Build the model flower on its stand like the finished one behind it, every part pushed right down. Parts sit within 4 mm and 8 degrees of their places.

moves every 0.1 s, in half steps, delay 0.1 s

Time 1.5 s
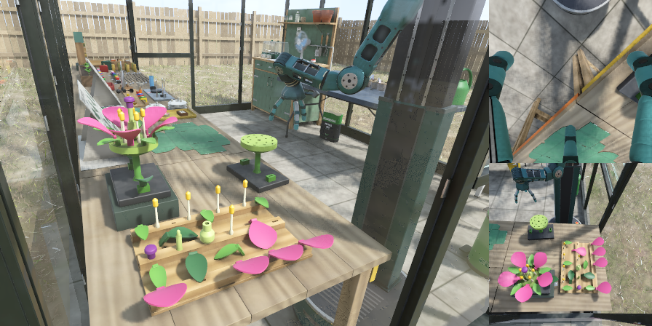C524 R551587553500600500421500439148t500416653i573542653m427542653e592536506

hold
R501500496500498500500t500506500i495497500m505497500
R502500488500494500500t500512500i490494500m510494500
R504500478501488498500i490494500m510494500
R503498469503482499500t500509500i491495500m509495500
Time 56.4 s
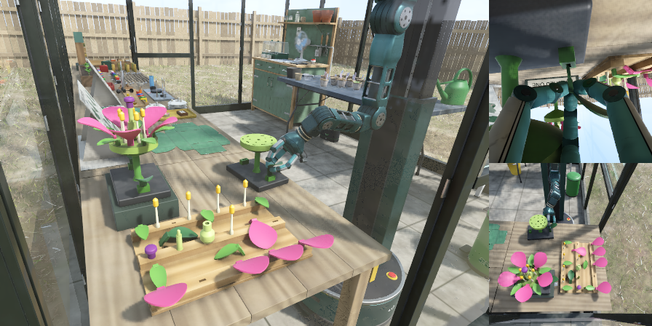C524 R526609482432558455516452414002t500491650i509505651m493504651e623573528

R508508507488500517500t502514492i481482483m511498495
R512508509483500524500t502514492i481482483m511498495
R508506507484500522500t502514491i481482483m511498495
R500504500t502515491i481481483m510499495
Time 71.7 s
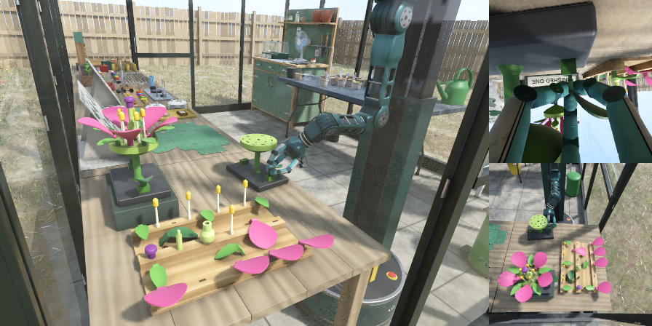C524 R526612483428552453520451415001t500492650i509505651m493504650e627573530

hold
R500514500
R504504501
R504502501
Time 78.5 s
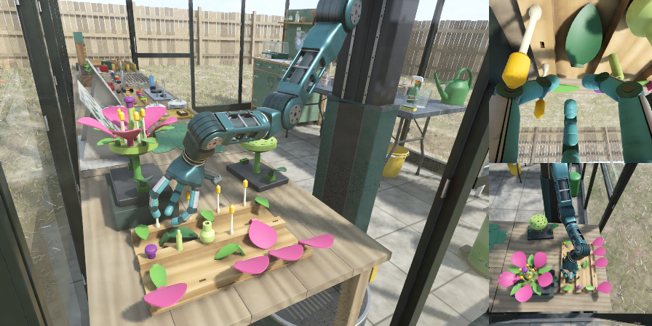C524 R455607401460588473509475404034t500475652i522513652m478513653e526550447

R494536487
R494532494
R495526496
R496518499
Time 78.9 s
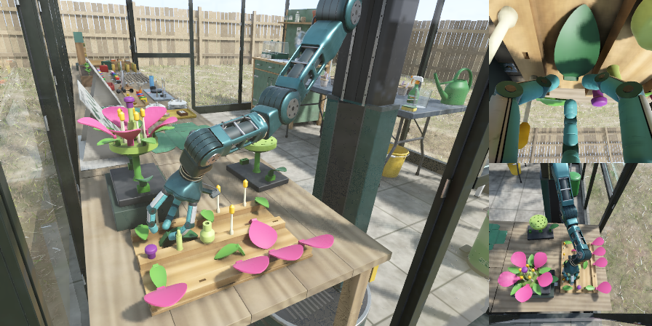C524 R454615397460588473509475404034t500475652i522513652m478513653e523545443

R498508499
hold
hold
hold
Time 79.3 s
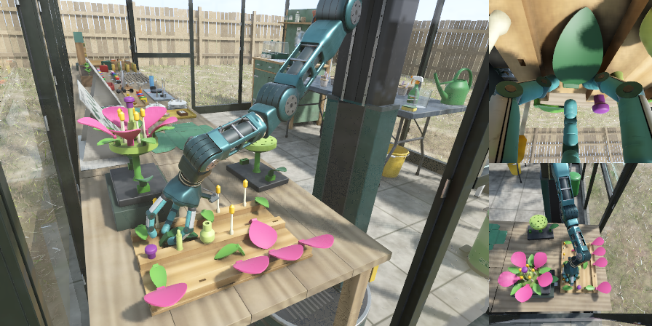C524 R454617397460588473509475404034t500475652i522513652m478513653e522544442

hold
hold
hold
hold
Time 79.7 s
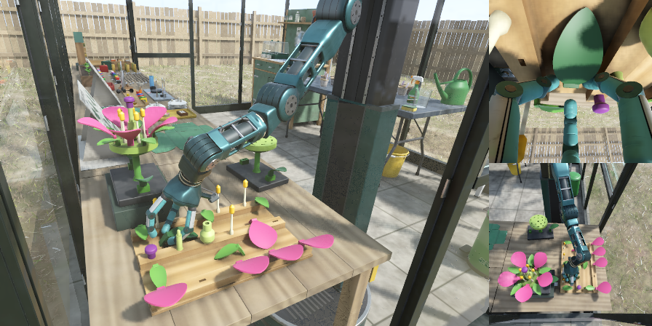C524 R454617397460588473509475404034t500475652i522513652m478513653e522544442

hold
hold
hold
hold
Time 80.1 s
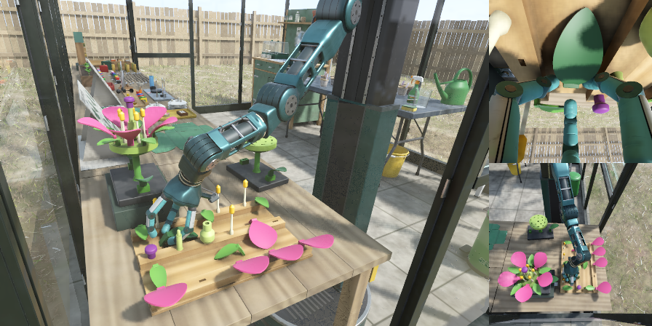C524 R454617397460588473509475404034t500475652i522513652m478513653e522544442

hold
hold
hold
hold
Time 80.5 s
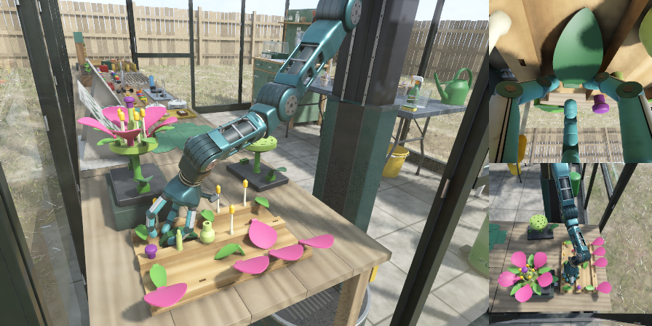C524 R454617397460588473509475404034t500475652i522513652m478513653e522544442

Rt500503500i497498500m504498500
Rt500505500
Ri496498500m505497500
Rt500504500i496498500m505497500
Rt500504500i496498500m505497500
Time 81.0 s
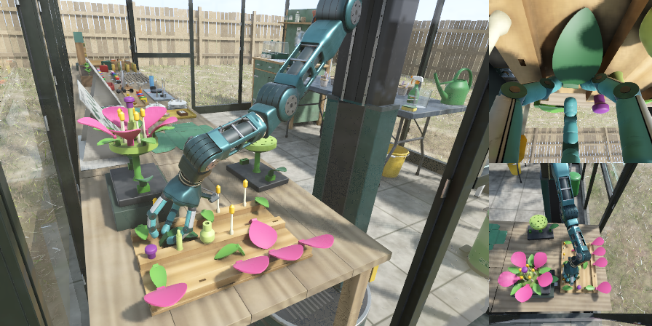C524 R454617397460588473509475404027t500479652i520511652m481511653e522544442

Rt500504500i496498500m505497500
Rt500499500i501500500m505497500
Rt500499500m505497500
Rm505497500
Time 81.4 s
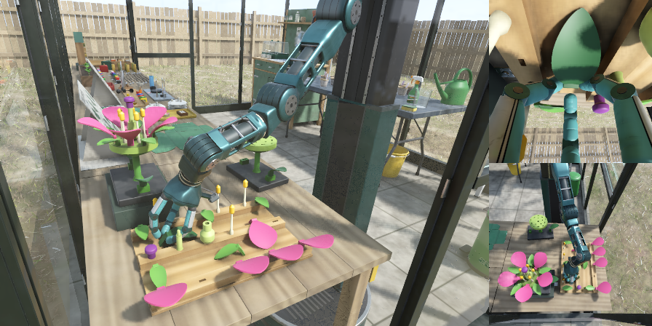C524 R454617397460588473509475404020t500481653i518510653m487508653e522544442

Rm505497500
Rm505497500
Rt500501500i499499500m504498499
Rt500508497i490494496m509495494
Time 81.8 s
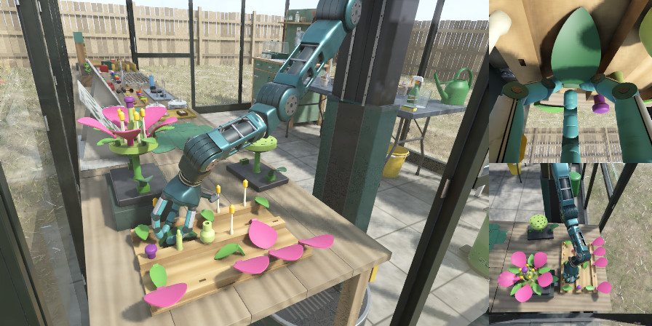C524 R454617397460588473509475404017t500480653i519511652m493504653e522544442

Rt500504500i497498500m503499500
Rt500502499i498499499m502499499
Rt500508496i491495495m507496496
Rt500514492i482490489m515491488
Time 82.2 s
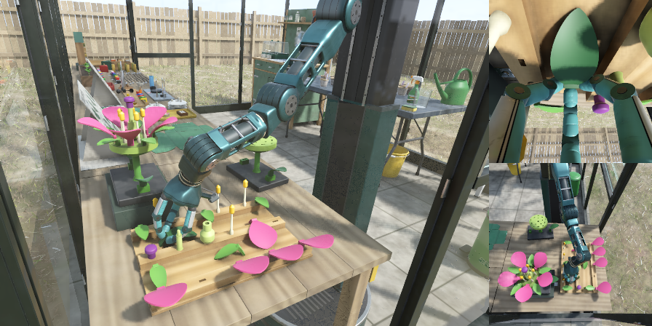C524 R454617397460588473509475404011t500482653i518510653m497502652e522544442

Rt500516491i479488487m517490486
R500498500t500512494i484491491m511493491
R500490500t500509496i487492494m508495495
R500480500
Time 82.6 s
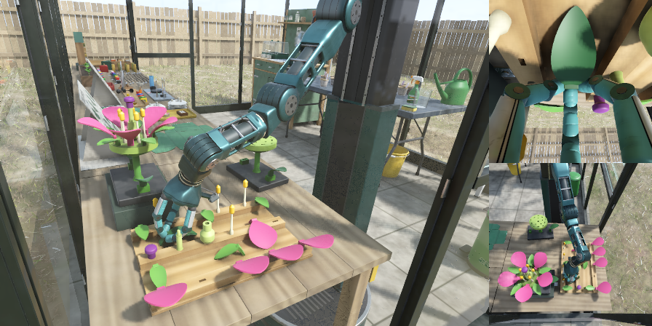C524 R454617397460588473509475404006t500484651i515509651m500500649e522544442

R500468500i488493494
R500458500m509495494
R500452500
R500456500
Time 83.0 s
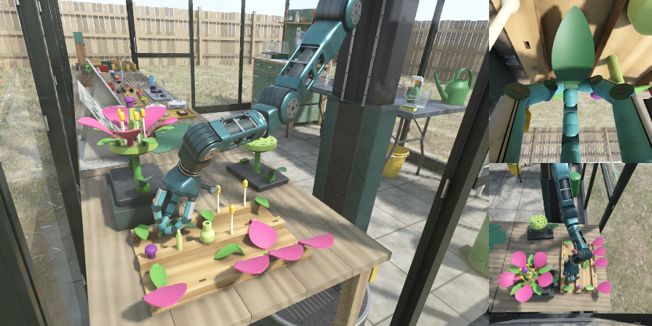C524 R454610397460588473509475404006t500484651i515509651m500500649e523546443

R500474500
hold
R500500500
hold
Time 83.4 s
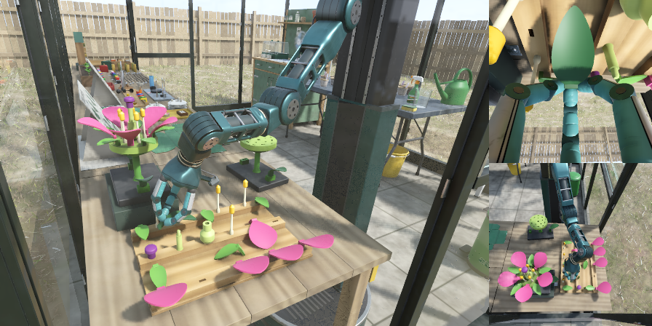C524 R454605397460588473509475404006t500484651i515509651m500500649e524547444

R501496498500498500500
R505486498505492498500
R514476497510486495500
R522470493513480492500
